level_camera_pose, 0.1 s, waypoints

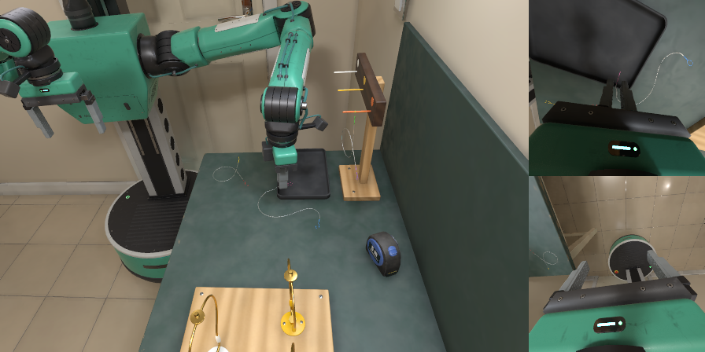R -455 368 617, 0 100 0, -100 0 -4, 110. L 2 539 596, -4 100 -1, 13 0 -99, 14. Camera 575, -5 66 75, 100 8 0
R386592404500600500400500496110 L501635399496600499513500401014

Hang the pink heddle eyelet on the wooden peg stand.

L500637399496600499512500401014
